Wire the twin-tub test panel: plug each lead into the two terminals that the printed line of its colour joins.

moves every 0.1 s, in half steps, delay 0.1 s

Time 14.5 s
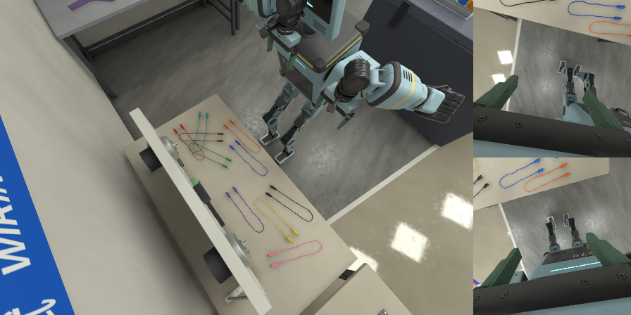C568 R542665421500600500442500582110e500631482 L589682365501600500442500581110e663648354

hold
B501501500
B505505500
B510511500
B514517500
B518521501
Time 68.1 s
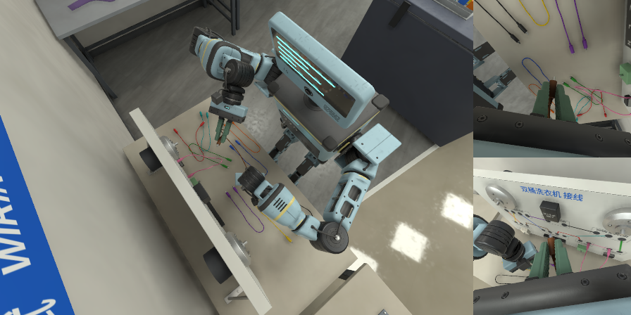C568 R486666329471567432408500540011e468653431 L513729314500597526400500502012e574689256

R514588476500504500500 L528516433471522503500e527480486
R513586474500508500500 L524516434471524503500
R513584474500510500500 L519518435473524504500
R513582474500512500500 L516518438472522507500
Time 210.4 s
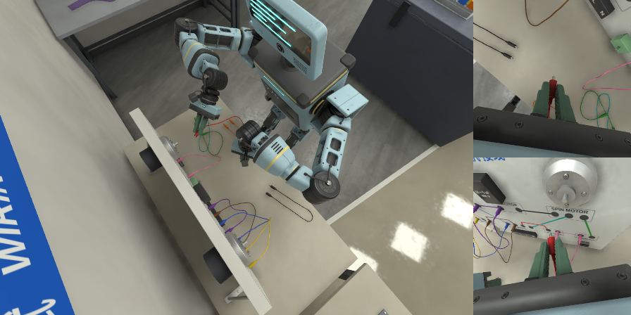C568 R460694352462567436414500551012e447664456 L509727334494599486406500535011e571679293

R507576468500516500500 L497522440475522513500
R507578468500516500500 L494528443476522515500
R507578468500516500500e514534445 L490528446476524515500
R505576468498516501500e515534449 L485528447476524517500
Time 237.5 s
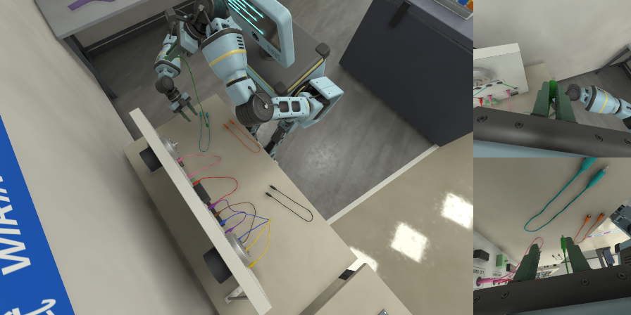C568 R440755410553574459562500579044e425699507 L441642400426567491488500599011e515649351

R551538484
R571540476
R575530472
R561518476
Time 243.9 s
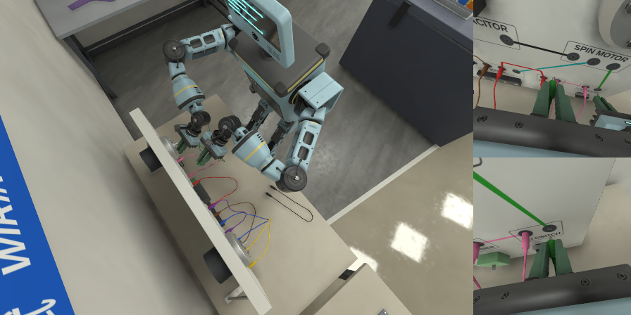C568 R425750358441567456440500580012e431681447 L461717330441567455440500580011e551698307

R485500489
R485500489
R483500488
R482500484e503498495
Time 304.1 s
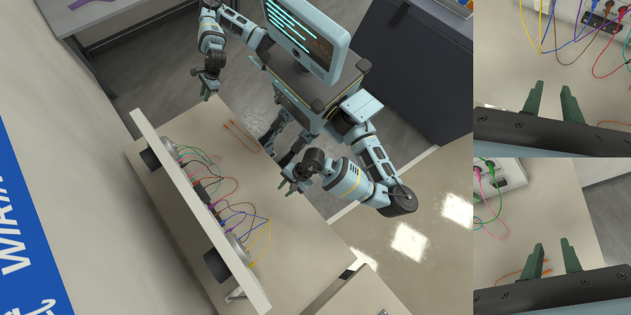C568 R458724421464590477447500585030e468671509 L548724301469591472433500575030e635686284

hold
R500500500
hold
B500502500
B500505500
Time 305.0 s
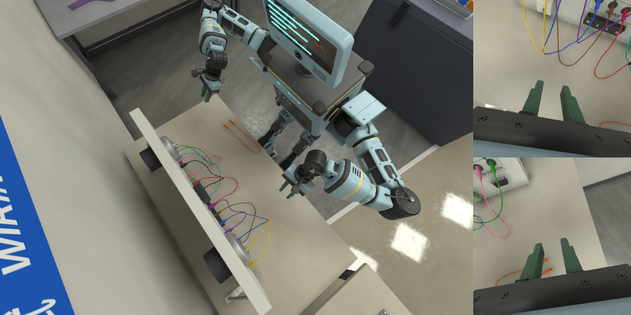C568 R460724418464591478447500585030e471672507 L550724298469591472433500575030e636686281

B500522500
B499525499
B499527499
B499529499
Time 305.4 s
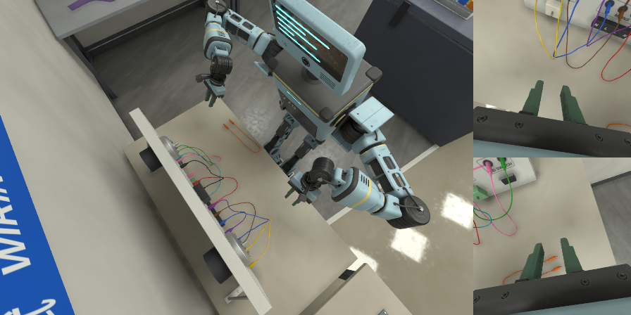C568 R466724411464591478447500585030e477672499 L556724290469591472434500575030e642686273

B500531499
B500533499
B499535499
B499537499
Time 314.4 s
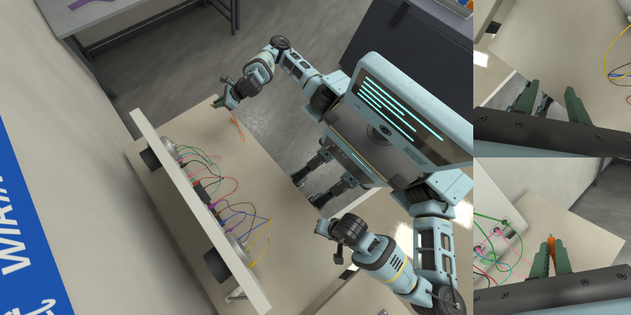C568 R474709400426567503505500600011e550691465 L581722260500600500408500539044e640682213

R512428495500466500500 L455518565523476494500
R514428499502464499500 L454522566525474495500
R518426500500464500500 L452524568525474495500
R523426502500466500500 L452526568526476497500
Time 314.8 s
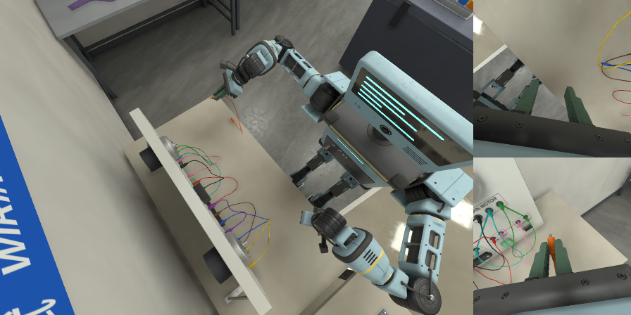C568 R477693399427567484478500597011e552692466 L571726275504598518402500520044e628687218

R525424505500466500500 L451528569526474500500
R525420505500466500500 L451530569524474501500e469532523
R526416507500466500500 L449534570524474501500e471534524
R528412508502470499500 L449534567525476503500
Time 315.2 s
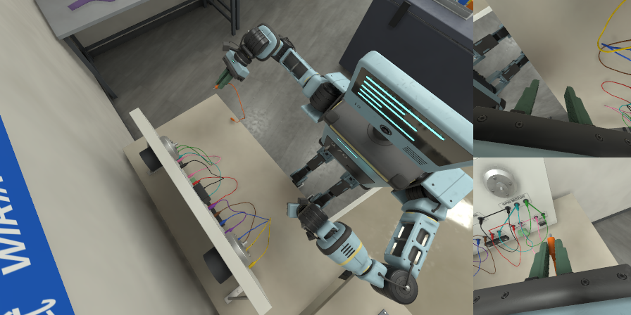C568 R482675400434567465453500588011e551691466 L561732290501593536400500501044e620694224

R522410508502484499500 L454534564523478502500
R515412503500496500500 L458532555519480505500
R514422489 L464530548517482504500
R519434469 L469526541515484503500
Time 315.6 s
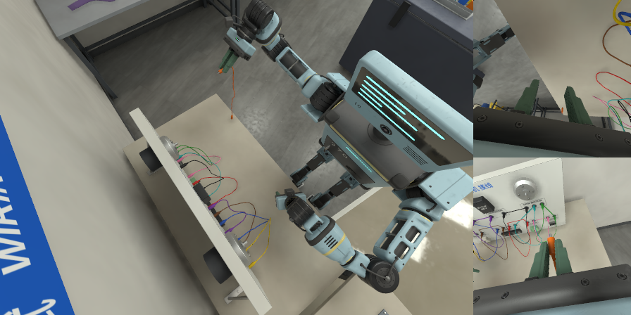C568 R487656402440567456441500581011e543684460 L550740304492586551401500484044e615703229

R528448443e470452463 L473524540514486504500
R538462423e471452462 L474524537512486505500
R544472412e473456460 L474524537511486504500
R545486409 L475524533511488504500
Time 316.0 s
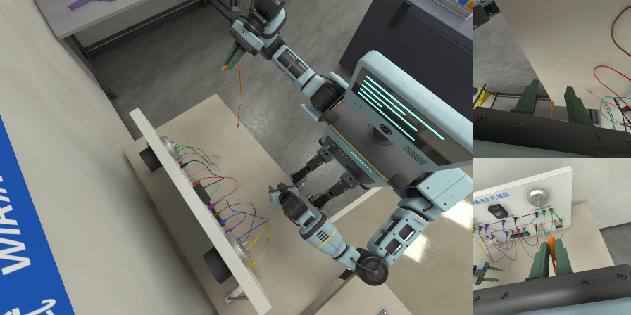C568 R493644390440567456441500581011e536673452 L544745313483580558404500472044e612710233

R543494410 L477522532508490504500
R543500410 L480522532507492502500
R546500411 L482520528504494502500e488512517
R546500411 L485520525e487506519
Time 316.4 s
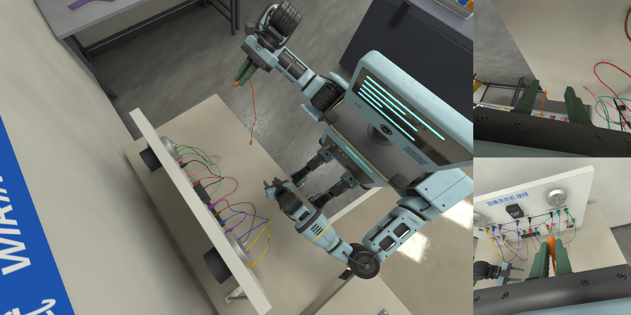C568 R503642370440567456441500581011e530665442 L539751321477575562406501465044e610715238

R546500411 L488518523501500502500e487506519
R545500409e488452438 L491516520
R544500412501500502500e491454435 L493510514
R541500417e492458434 L495504509
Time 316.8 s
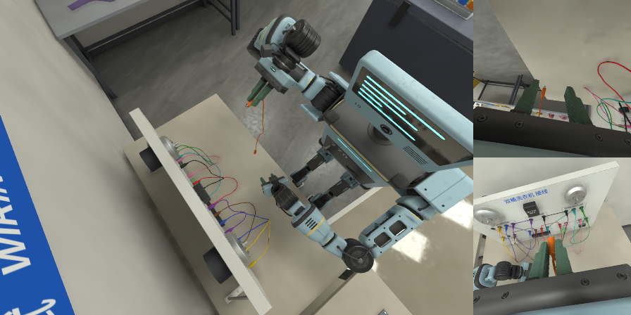C568 R513642350440567456441500581011e526655429 L536755326476574563407500464044e607717242

R532500435
R523498458
R510502481
hold
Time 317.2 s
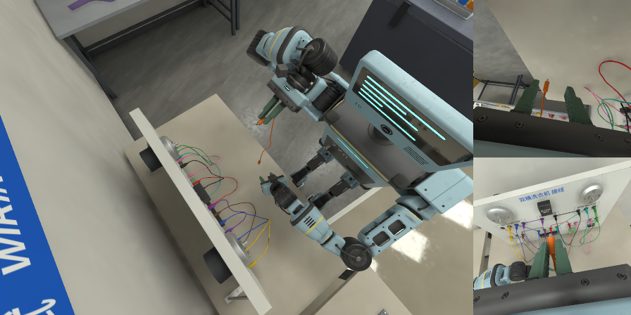C568 R520642335440567457441499581011e525647417 L535755327476574563407500464044e607717243

R498500501
L500500500
hold
hold
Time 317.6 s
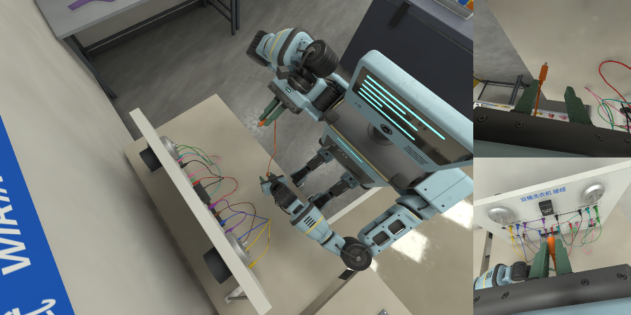C568 R520642335440567457441499581011e525647416 L535755327476574563407500464044e607717243

hold
L501502502
hold
hold
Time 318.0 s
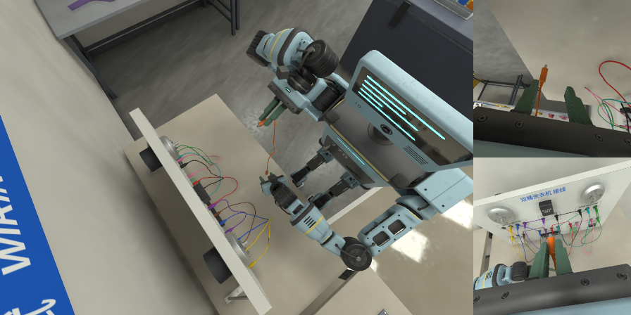C568 R520642335440567457441499581011e525647416 L535755327476574563407500464044e607717243

hold
hold
hold
hold
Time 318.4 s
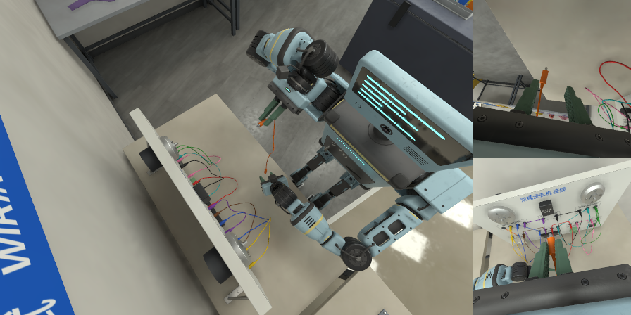C568 R520642335440567457441499581011e525647416 L535756327476574563407500464044e607717243

hold
hold
hold
hold
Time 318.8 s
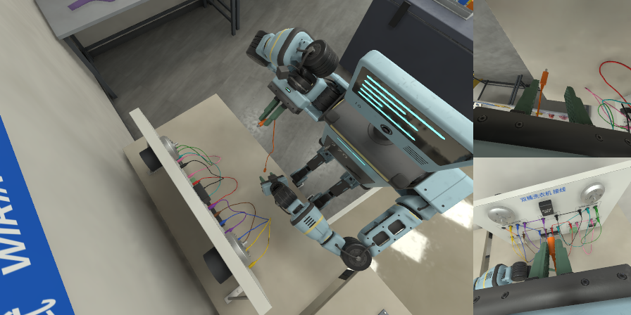C568 R520642335440567457441499581011e525647416 L535756327476574563407500464044e607717243

hold
hold
hold
hold
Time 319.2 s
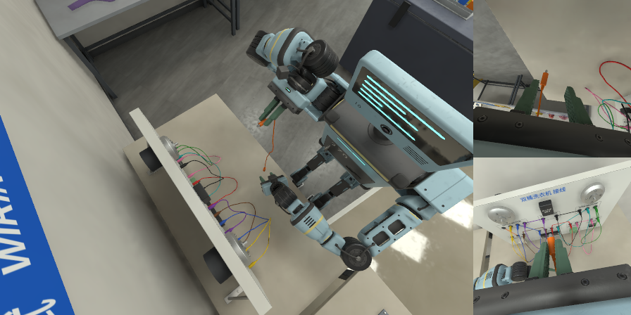C568 R520642335440567457441499581011e525647416 L535756327476574563407500464044e607717243

hold
hold
hold
hold
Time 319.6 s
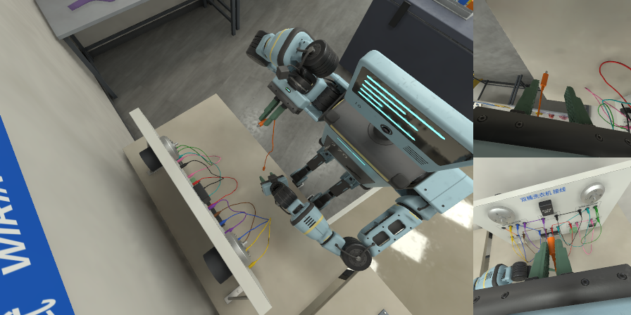C568 R520642335440567457441499581011e525647416 L535756327476574563407500464044e607717243

hold
hold
hold
hold
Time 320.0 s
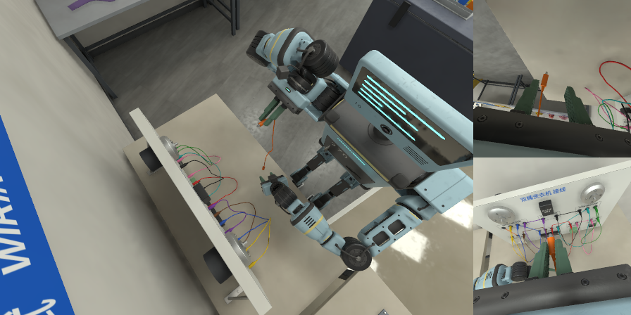C568 R520642335440567457441499581011e525647416 L535756327476574563407500464044e607717243

hold
hold
hold
hold
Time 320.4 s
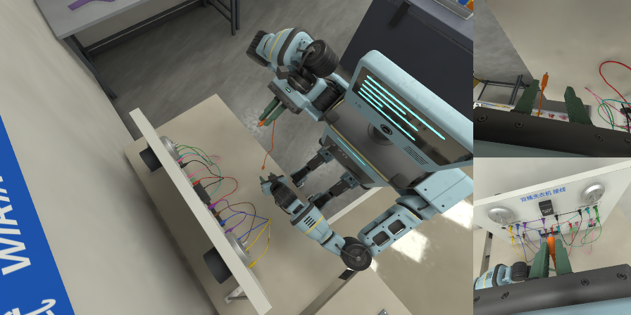C568 R520642335440567457441499581011e525647416 L535756327476574563407500464044e607717243

hold
hold
hold
hold
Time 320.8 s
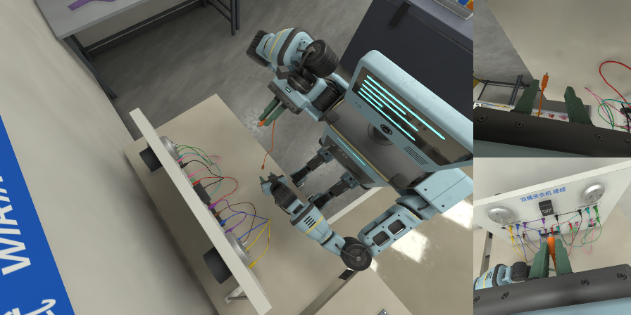C568 R520642335440567457441499581011e525647416 L535756327476574563407500464044e607717243

hold
hold
hold
hold
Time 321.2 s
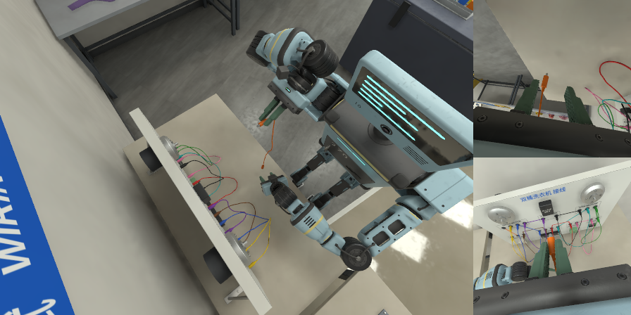C568 R520642335440567457441499581011e525647416 L535756327476574563407500464044e607717243

hold
hold
L501518517
L499536537
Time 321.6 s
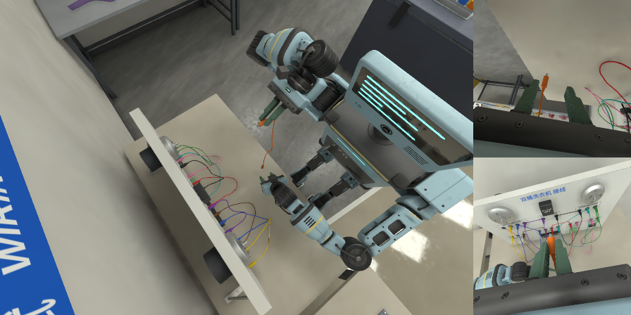C568 R520642335440567457441499581011e525647416 L535756327476574563407500464044e607717243

L496538552
L492532556
L492520548
L493508532
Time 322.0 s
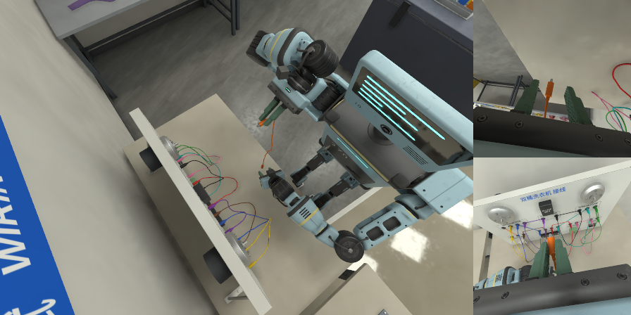C568 R520642335440567457441499581011e525647416 L535763338476574563407500464044e604722250

L494502515
hold
hold
L497500505
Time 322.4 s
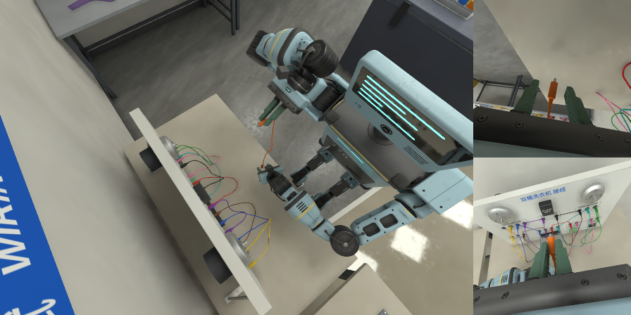C568 R520642335440567457441499581011e525647416 L534764342476574563407500464044e602722254

L493502511500500500460
L495502509500500500460
L498500504500500500460
L500500500500500500471
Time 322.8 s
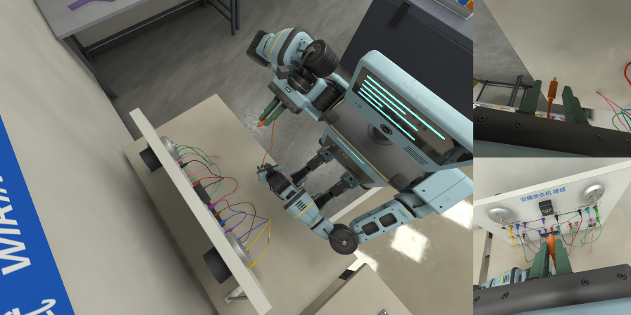C568 R520642335440567457441499581011e525647416 L533765344476574563407500464029e601723255

hold
L500500500
hold
hold
R495522504 L510474484
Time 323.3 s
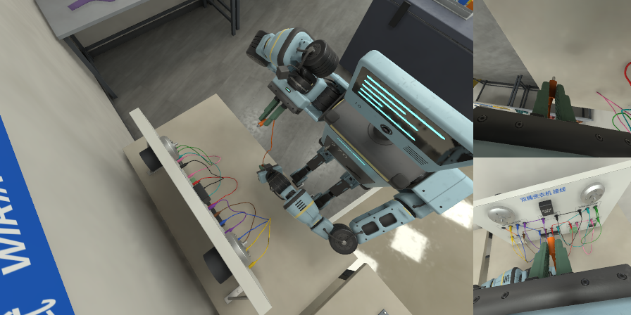C568 R520642335440567457441499581011e525647416 L533765344476574563407500464012e601723255

R489544506 L520450468497502500500e508470460
R492552496 L536442452489508496500e508452452
R497554484 L552444447482516494500e509444454
R501552473 L559444439478520492500e509440457
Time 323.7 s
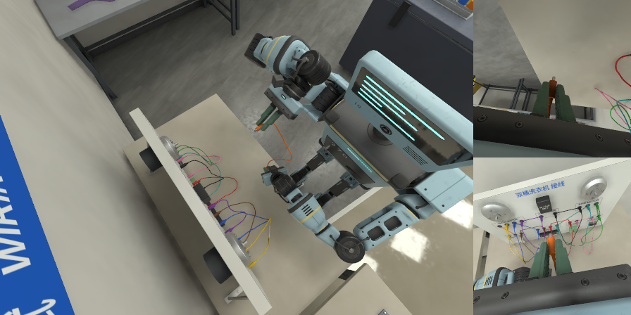C568 R519651335440567457441500581011e523652419 L538754336479578559405500468012e602717248

R505552468 L558450435474522490500e510440461
R506552464 L557454430472524492500e511440466
R507550461 L554456427472524494500
R508552460499498498500 L550460425471524496500
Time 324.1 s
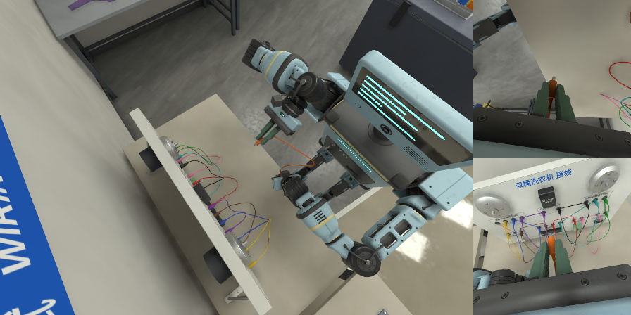C568 R519663327440567457441499581011e521654415 L551743321492589546401500484012e605704239

R509552457 L546462424471524496500
R509554454e491504464 L542464419472524497500
R510554453 L540466416473524499500
R511554450 L536466414472524500500
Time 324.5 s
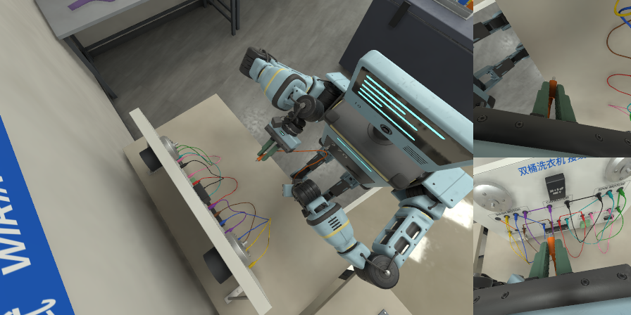C568 R521674318440567456441500581011e518656408 L561735304500596526400499502012e609692232

R509556448 L531468415470524501500
R508556450 L525472417471524503500e532454476
R509558448 L520474414470522504500
R510560446 L517474414471522506500
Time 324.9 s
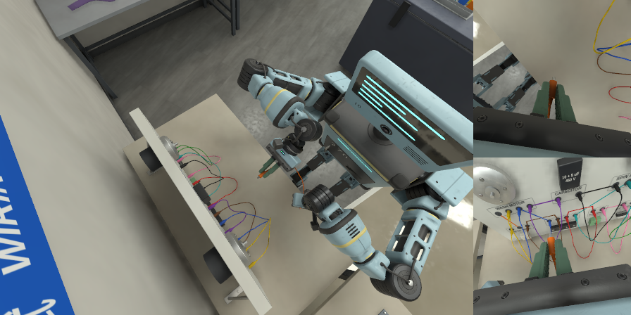C568 R524689305440567456441500581011e515660393 L568728283500600502402500522012e619681225

R508560444 L514476413472524507500
R508562444e499520442 L508478416471524508500
R508562444 L505480418472524510500
R507564442 L501482419473524512500
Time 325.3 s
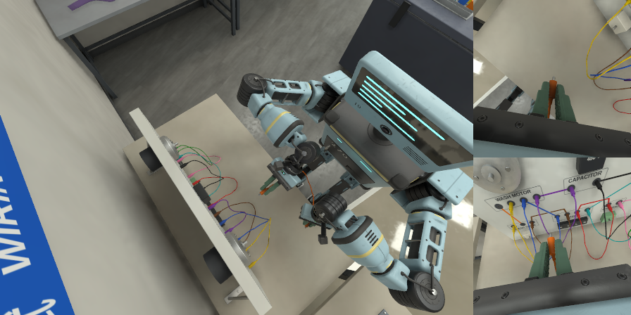C568 R525703292440567456441500581011e515666380 L570723264492598481408500540012e628676220

R507564440498498501500 L497484420475524513500
R505568437 L491486422475524513500e550486479
R503568438 L486486423474522516500e549488484
R501568438 L482488427476524517500e546504483
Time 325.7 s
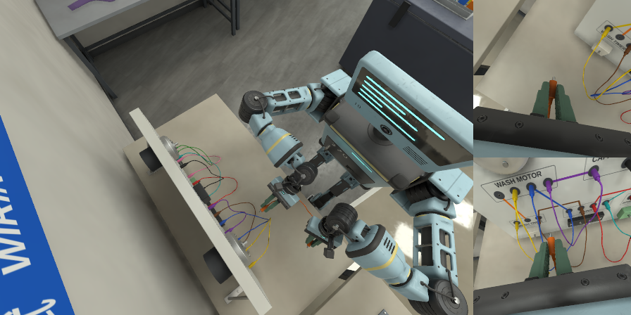C568 R526715280440567456440500580011e516672369 L568720249479592467416500554012e636674216

R499568436 L479492430477524516500e547510482
R498570434 L475492432477524519500
R494566433e524536447 L470490434477524522500
R490570431e525540448 L465498438479524522500
